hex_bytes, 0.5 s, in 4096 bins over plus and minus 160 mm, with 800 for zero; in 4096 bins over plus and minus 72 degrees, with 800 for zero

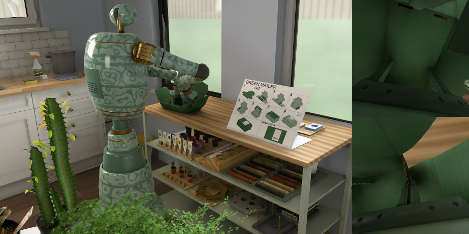R 96 638 2184, 33 89 33, 71 0 -70, 3. L -4 659 2262, 0 100 -1, -71 0 -70, 90. Base. Camera 677, -1 31 95, 100 4 0

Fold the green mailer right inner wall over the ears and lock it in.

800800800800800800F3E6BB86C3D981D80E84A000800800800
